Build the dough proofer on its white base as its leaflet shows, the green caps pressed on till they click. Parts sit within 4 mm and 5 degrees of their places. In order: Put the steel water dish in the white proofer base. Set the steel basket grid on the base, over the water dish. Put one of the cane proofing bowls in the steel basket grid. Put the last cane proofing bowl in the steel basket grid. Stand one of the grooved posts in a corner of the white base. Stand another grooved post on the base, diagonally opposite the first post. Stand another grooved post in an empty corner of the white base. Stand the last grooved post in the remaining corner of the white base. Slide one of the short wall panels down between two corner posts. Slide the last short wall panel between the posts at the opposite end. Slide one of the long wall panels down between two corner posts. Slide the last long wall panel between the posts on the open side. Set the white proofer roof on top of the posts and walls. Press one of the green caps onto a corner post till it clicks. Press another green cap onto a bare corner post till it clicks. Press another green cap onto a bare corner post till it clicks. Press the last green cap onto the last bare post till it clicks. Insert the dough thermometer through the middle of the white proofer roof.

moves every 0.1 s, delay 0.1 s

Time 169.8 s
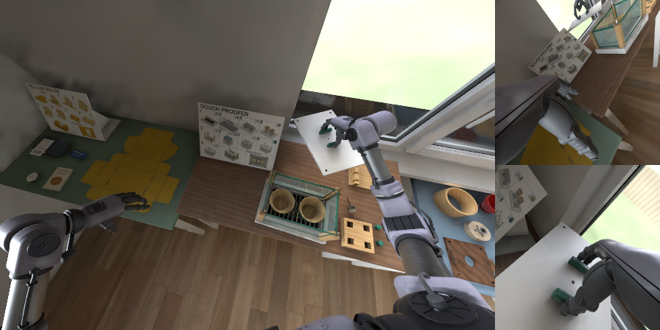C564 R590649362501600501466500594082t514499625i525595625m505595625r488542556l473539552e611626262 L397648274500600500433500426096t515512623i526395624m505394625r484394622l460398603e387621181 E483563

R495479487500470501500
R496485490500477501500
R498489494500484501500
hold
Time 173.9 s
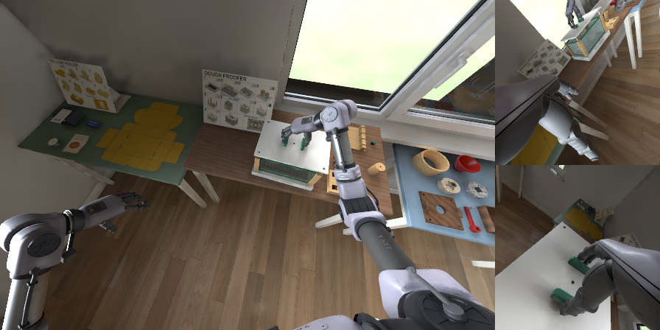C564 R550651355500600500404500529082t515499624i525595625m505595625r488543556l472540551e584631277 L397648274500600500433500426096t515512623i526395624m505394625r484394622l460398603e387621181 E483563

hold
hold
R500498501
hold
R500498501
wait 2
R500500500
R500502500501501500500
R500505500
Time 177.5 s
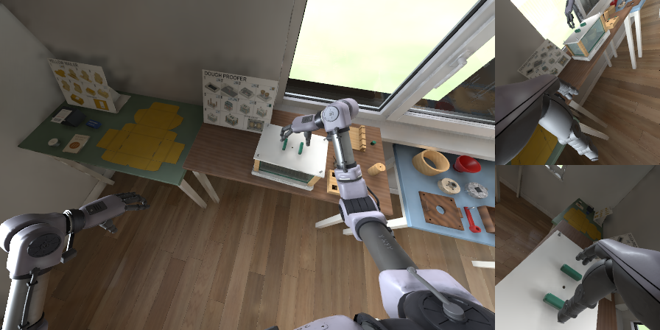C564 R550649355500600501405499530096t515491624i526603625m505603625r489540566l473538559e584631277 L397648274500600500433500426096t515512623i526395624m505394625r484394622l460398603e387621181 E483563

R503475499t500509500i499491500m500492500
R511467498500502500500t500510500i499490500m500490500
R520470495500504500500t500510500i499491500m500489500
R530479493500506500500t500511500i499490500m500489500
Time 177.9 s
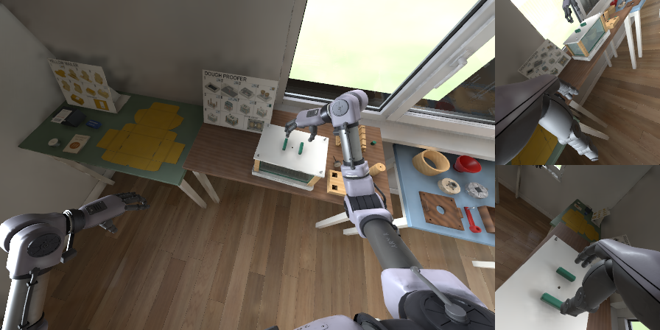C563 R553639355500600501405499532077t515501624i525592626m505594625r489540566l473538559e587628278 L397647274500600500433500426096t515512623i526395624m505394625r484394622l460398603e387621181 E483563

R538491491499508500500t500511500i499490500m500489500
R545505489499510500500t500511500i499490500m500489500
R547516489500511501500t500510500i499490500m500489500
R548523488500513501500t500509500i499490500m500489500
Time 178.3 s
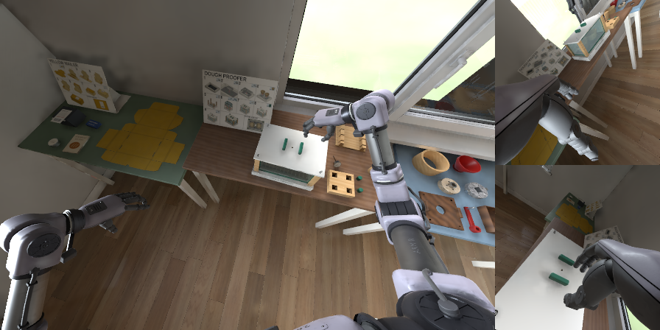C563 R569637351500600501410500543050t515515625i523580626m505580625r489540566l473538559e606622273 L397647274500600500433500426096t515512623i526395624m505394625r484394622l460398603e387621180 E483563

R547526489500514500500t500508500i499494500m500495500
R542529490500514500500t500503500i499494500m500495500
R540534490500515500500t500503500m500497500
R535539491500516500500t501509498i499493498m500494498r500500499
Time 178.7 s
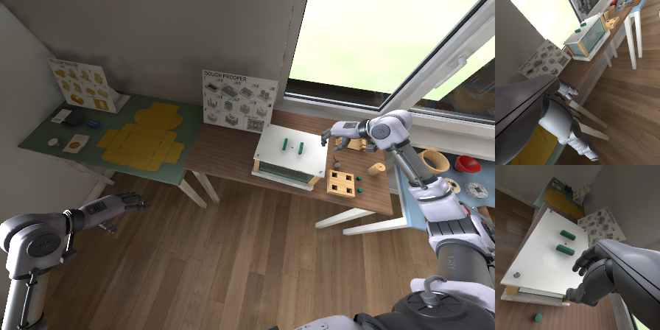C564 R588648347500600500420500560033t515523625i523570626m505571625r489540566l473538559e628609257 L397648274500600500433500426096t515512623i526395624m505394625r484394622l460398603e387621180 E483563

R529543493500518500500t500501500i500499500m500499500r500499500
R520548495500518500500t500499500i500501500
R513550497500518500500t499497501r500500501
R506553499500517500500t500499500
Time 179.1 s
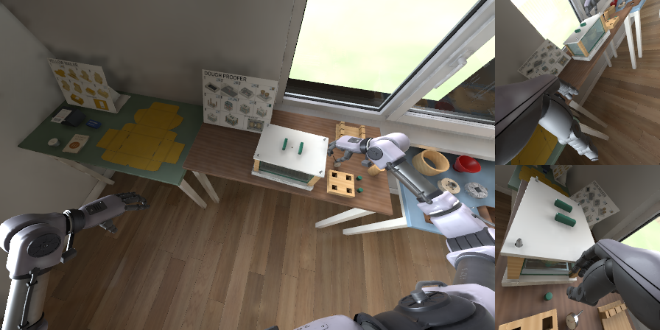C563 R599666344500600500437500578028t515525624i522568625m505569625r489540566l473538559e633606248 L397648274500600500433500426096t515512623i526395624m505394625r484394622l460398603e387621180 E483563

R501551500500514500500
R497549501501511500500
R496546501501508499500
R496538500
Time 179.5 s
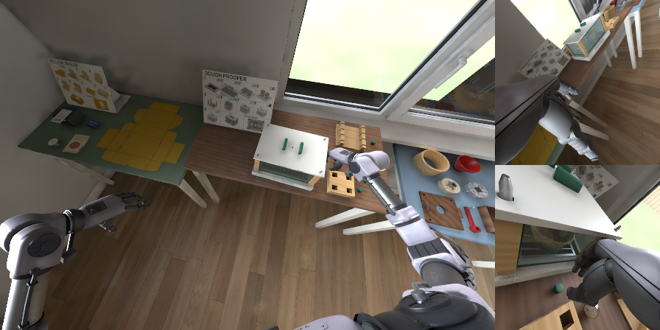C564 R599687344499600500453500588029t515525624i522569625m505569625r489540566l473538559e622625244 L397648274500600500433500426096t515512623i526395624m505394625r484394622l460398603e387621181 E483563

R497528500
R499515501
hold
hold
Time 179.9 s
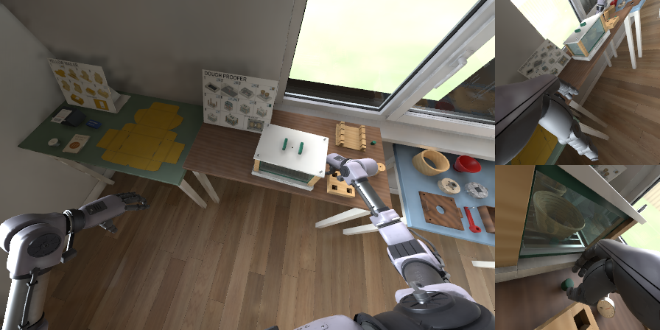C564 R599697344500600500455500589029t515525624i522569625m505569625r489540566l473538559e614633243 L397648274500600500432500426096t515512623i526395624m505394625r484394622l460398603e387621181 E483563

hold
R500505500
R499511499
R499514499
R500512500
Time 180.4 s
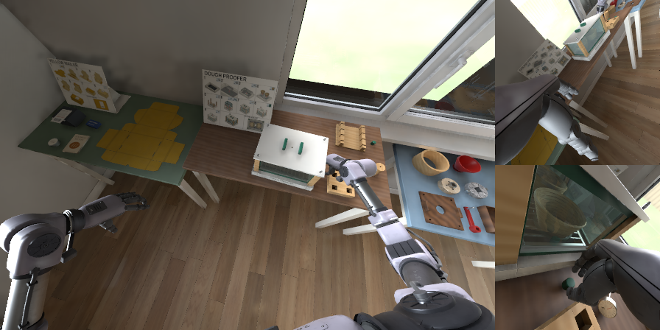C564 R599699344500600500455500589029t515525624i522569625m505569625r489540566l473538559e613634244 L397648274500600500433500426096t515512623i526395624m505394625r484394622l460398603e387621181 E483563

R501507501
R500503500
hold
hold
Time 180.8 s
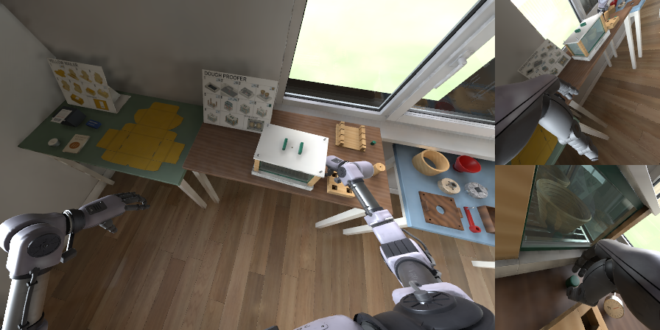C564 R599702344500600500455500589029t515525624i522569625m505569625r489540566l473538559e611635244 L397648274500600500433500426096t515512623i526395624m505394625r484394622l460398603e387621181 E483563

R500501500t500501500i500498500m500498500
R500502500t500505500i500495500m500495500
R500502500i500495500m500495500
Rt500504500i499495500m500495500
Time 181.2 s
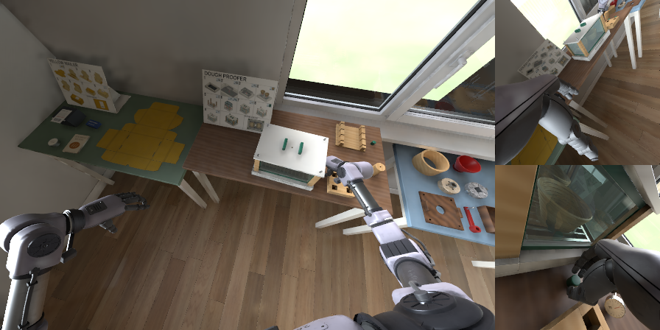C564 R599703344500600500455500589023t515527624i522566625m505566625r489540566l473538559e610635244 L397648274500600500433500426096t515512623i526395624m505394625r484394622l460398603e387621181 E483563

Rt500504500i499495500m500495500
Ri499494500m500495500
Rt500499500i500499500m500494500
Rt501509497i500495498m500496498r500500499
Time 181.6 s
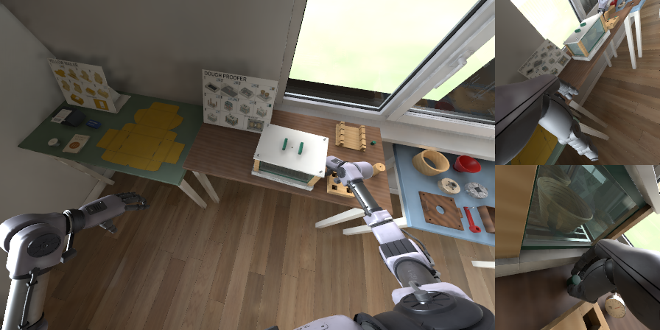C564 R599703344500600500455500589017t515529625i522561626m505561626r489540566l473538559e610635244 L397648274500600500433500426096t515512623i526395624m505394625r484394622l460398603e387621181 E483563

Rt503528490i499487495m500489494r500500497l500500498
Rt504535485i499483493m500487492
Rt503532486r500500497l500500497
Ri499482493m500485492r500500497
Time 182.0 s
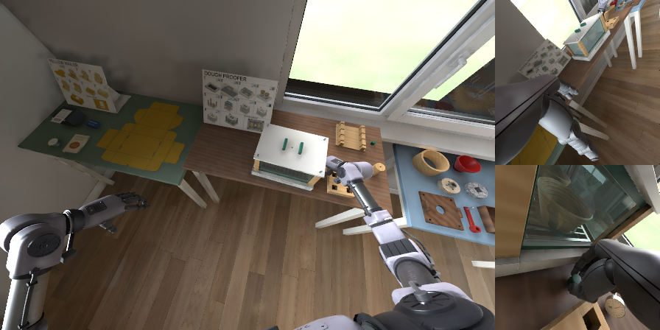C564 R599703344500600500455500589012t515533624i522560625m505559625r489540564l473538557e610635244 L397648274500600500433500426096t515512623i526395624m505394625r484394622l460398603e387621181 E483563

Rr500500497l500500498
Rt504530487r500500497l500500498
R500492500
R500476500r500501497l500501498
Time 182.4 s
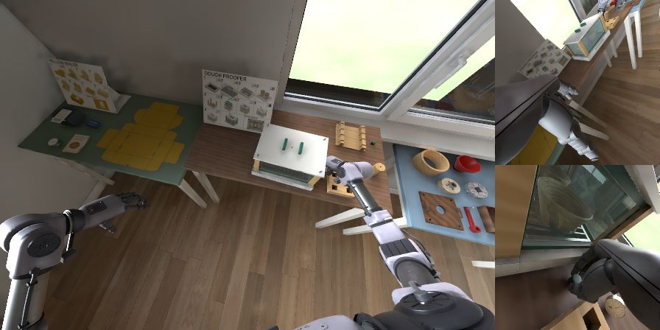C564 R599703344500600500455500589012t515533624i522560625m505560625r489540560l473538555e610635244 L397648274500600500433500426096t515512623i526395624m505394625r484394622l460398603e387621181 E483563

R501458501
R501445501t504532485i498481492m500483491r500501498l500501498
R500438500t505536482i498479491m500481490r500501498l500501498
R500435500t506539479i498477490m500479489
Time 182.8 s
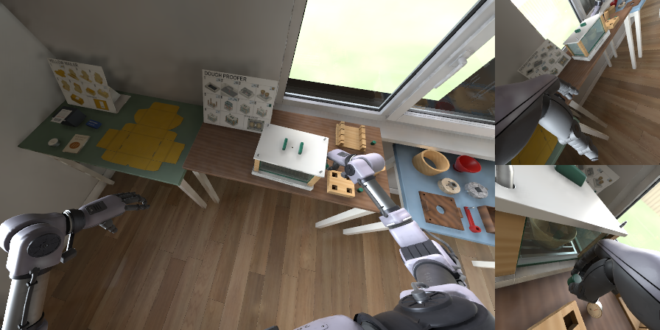C564 R599685344501600501455500589012t515533624i522560625m505560625r488541557l473539553e619628243 L397648274500600500433500426096t515512623i526395624m505394625r484394622l460398603e387621181 E483563

R498433500t506541477i498476489m500478488r500501499l500501499
R494434501499499501500l500501499
R478445500499495501500m500478487r500501500
R458465500499490501500
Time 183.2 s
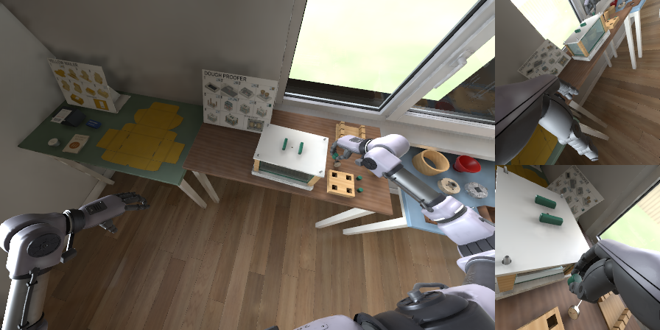C564 R597658344501600500454500589011t514534623i522560625m505560625r488542556l472540551e636603246 L397648274500600500433500426096t515512623i526395624m505394625r484394622l460398603e387621181 E483563

R442481500500487501500
R434490501500485501500
R434493502500485500500t507537480i498477490m500479488
R433494502500485500500t506531486i498481492m500482491r500500499
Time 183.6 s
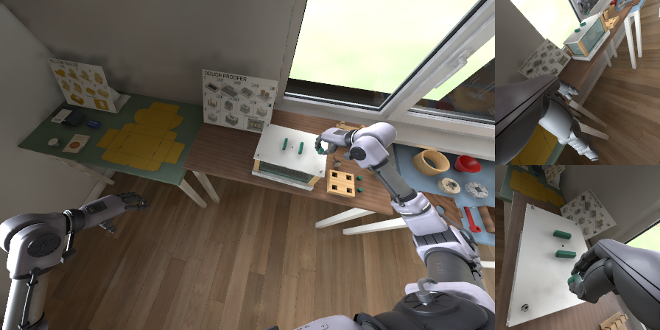C564 R574650344500600500438500579011t514534623i522560625m505560625r488543556l472540551e624618252 L397648274500600500432500426096t515512623i526395624m505394625r484394622l460398603e387621181 E483563

R434495501500485499500t506530487m500483491
R433495500499485499500t505531486
R433494501499485500500t505535483i498478491m500481490
R435494501500485500500t505537481i498477490m500480489
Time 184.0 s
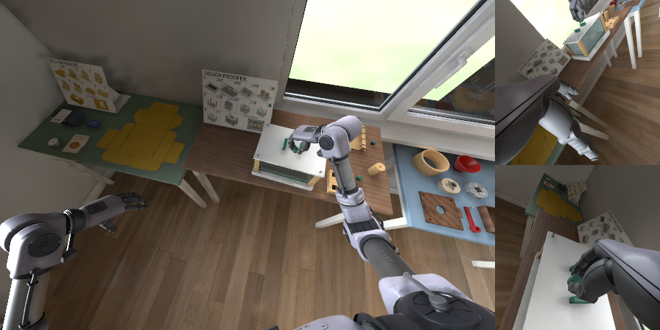C564 R546648344500600500423500564012t516533624i522560625m505559625r488543555l472540551e589639262 L397648274500600500432500426096t515512623i526395624m505394625r484394622l460398603e387621181 E483563

R435495501500485500500t505539479i498476489m500479488r500500501
R435495500500485500500t505541477i498475488m500478487
R444501500500487500500
R459512500500491500500
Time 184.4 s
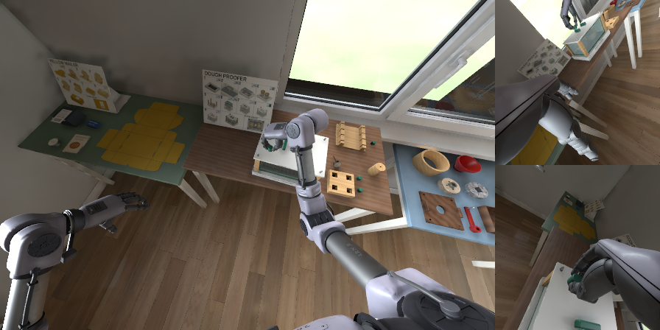C564 R519646345499600500411499546011t515534623i522560625m505560625r488543556l472540551e555641269 L397648274500600500432500426096t515512623i526395624m505394625r484394622l460398603e387621181 E483563

R476519500500495499500
R491516500500498500500
R498509500t506538480i498477490m500479488
R501504500t505531486i498481492m500483491r500500499
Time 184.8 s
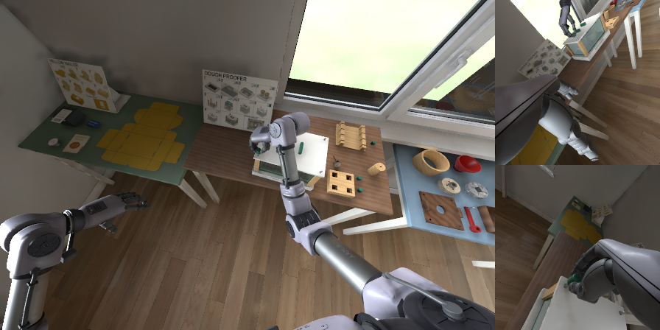C564 R510652345500600500408500539011t515534623i522560625m505560625r488543556l472540551e543639267 L397647274500600500433500426096t515512623i526395624m505394625r484394622l460398603e387621181 E483563

Rt505529488i499482493m500484492
hold
Rt504529487
R501502500501500502500
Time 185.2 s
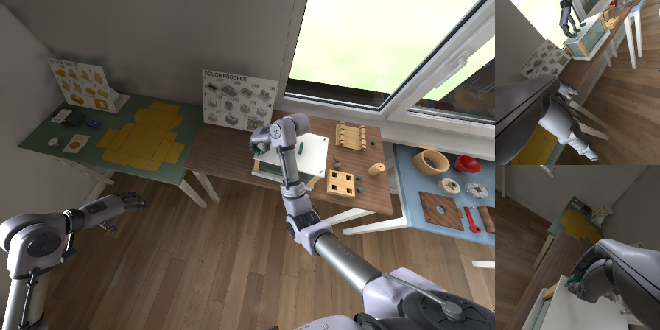C564 R510652345500600500408500539012t516533624i522560625m505559625r488543555l472540551e543640267 L397648274500600500433500426096t515512623i526395624m505394625r484394622l460398603e387621181 E483563

R502504499501500505500
R502507498501500505500
R501509499
R500511499
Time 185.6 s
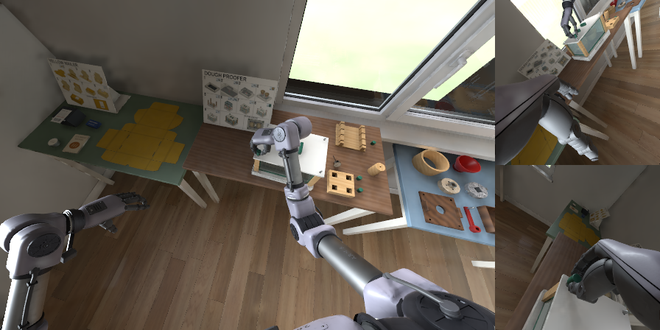C564 R511654344495600501408495539012t516533624i522560625m505559625r488543555l472540551e547641265 L397648274500600500433500426096t515512623i526395624m505394625r484394622l460398603e387621181 E483563

R500514500
R501515499
R501513498
R501512497t504533484i498479491m500482490r500500501
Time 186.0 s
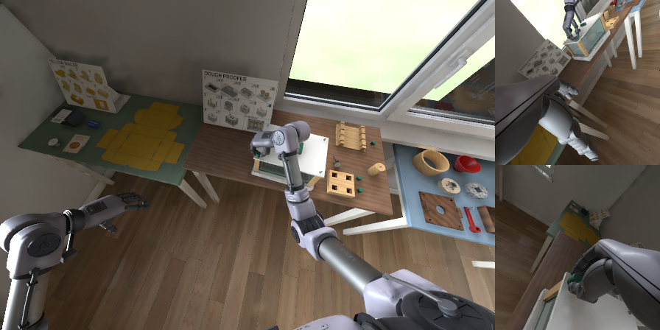C563 R511658344494600502408494539012t516533624i522560625m505559625r488543555l472540551e548643264 L397648274500600500433500426096t515512623i526395624m505394625r484394622l460398603e387621180 E483563

R501512497t504537481i498477490m500480489
R501508497t505541477i498476489m500479488
R501502498
R500498499
R500496500
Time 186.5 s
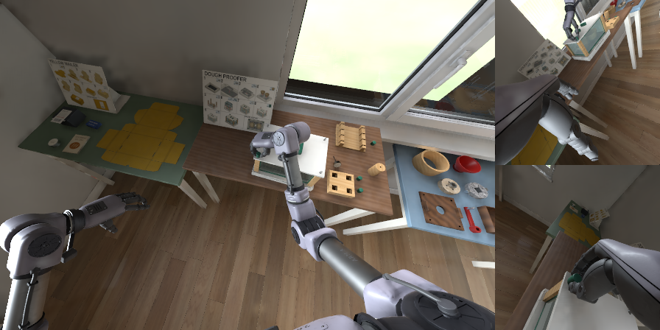C563 R511658344494600502408494539011t515534623i522560625m505559625r488543556l472540551e548643263 L397648274500600500433500426096t515512623i526395624m505394625r484394622l460398603e387621180 E483563

R500495500t505538479i498477490m500480488
Rt506539479
Rt506541477i498476489m500478487
hold
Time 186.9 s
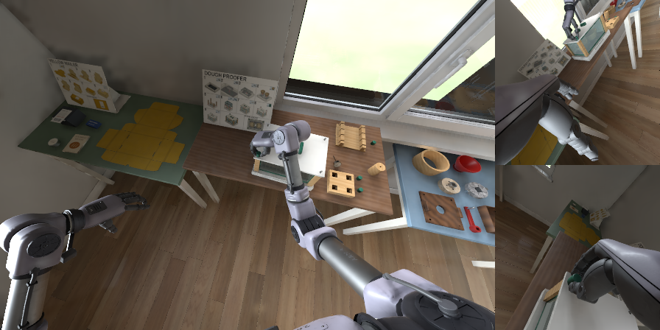C564 R511657344494600501408494539011t515534623i522560625m505560625r488543556l472540551e548642264 L397647274500600500432500426096t515512623i526395624m505394625r484394622l460398603e387621181 E483563

R500498501
R500499501t503523491i499487495m500488494
R500501500t501500500i500499500m500499500
R500502500t500499500i500501500m500501500
R500500500
Rt500501499i500501499m500501499
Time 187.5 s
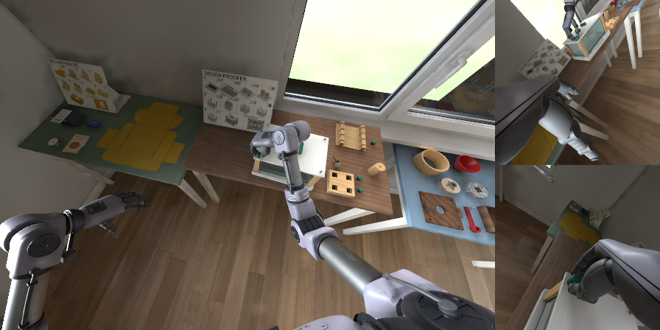C564 R511658344494600501408494539015t515531624i522562626m505560626r488543556l472540551e548642264 L397647274500600500433500426096t515512623i526395624m505394625r484394622l460398603e387621181 E483563

Rt500500499i500501500m500501500
R500489500t500496500i500504500m500505500
R500473500t500492501i501508500m500509500r500498504l500499504
R504457501500501500500t500490500i501510499m500511499r500497506l501497505
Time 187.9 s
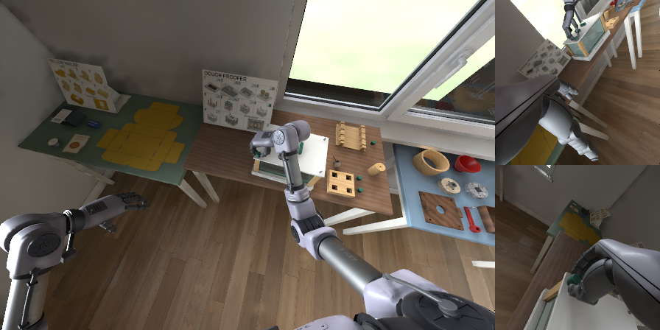C564 R511656344494600501408494539019t515530623i522564626m505563626r488543556l472540551e547642264 L397648274500600500433500426096t515512623i526395624m505394625r484394622l460398603e387621181 E483563

R512446502500502500500t500492501i501508500r500497507l501498506
R529455504499504500500t500496500i500504500m500504500r500499506l500499505
R548476507499507500500
R561499507499509499500l500500502
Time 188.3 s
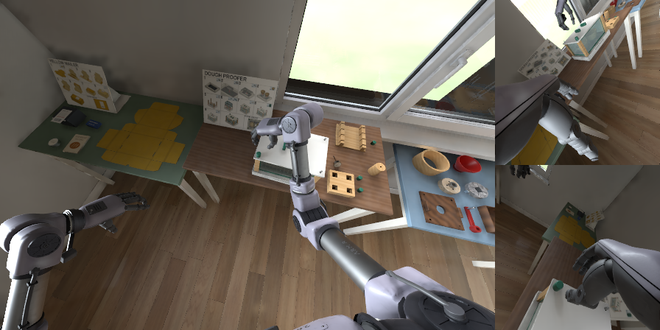C563 R516638345494600502410494542040t515520624i523574625m505574625r489540564l473538557e551638272 L397647274500600500433500426096t515512623i526395624m505394625r484394622l460398603e387621180 E483563

R565512506499510499500r500500501
R565517506500511500500
R565519506500511500500
R564520505500511500500
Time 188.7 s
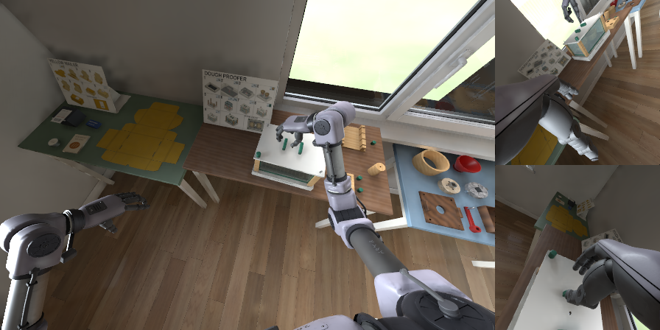C563 R541640348496600502416495554040t515520624i523574625m505574625r489540566l473538559e582636270 L397647274500600500433500426096t515512623i526395624m505394625r484394622l460398603e387621180 E483563

R564520504500511500500
R563520503500512500500
R562521501500512499500
R562522500499512499500
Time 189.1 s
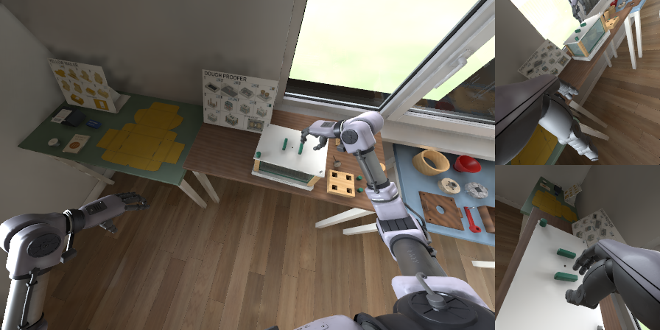C564 R568648350496600502426496567040t515520624i523574625m505574625r489540566l473538559e611626261 L397648274500600500433500426096t515512623i526395624m505394625r484394622l460398603e387621180 E483563

R564523499499513499500
R562522498500513500500
R561524495500514500500
R562525493500515499500
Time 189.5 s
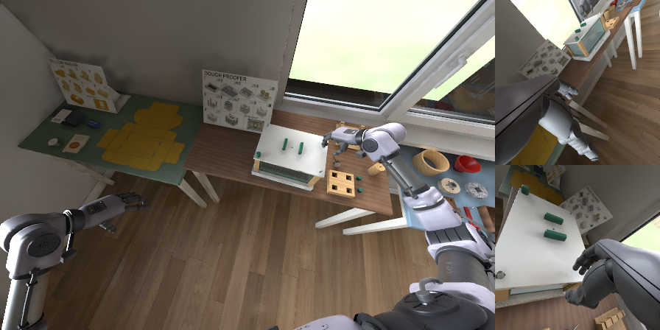C563 R594657350497600501439497579040t515520624i523574625m505574625r489540566l473538559e630611252 L397648274500600500433500426096t515512623i526395624m505394625r484394622l460398603e387621180 E483563

R560525492500515499500
R559526489500515499500
R558527486499515499500
R557529484499516499500
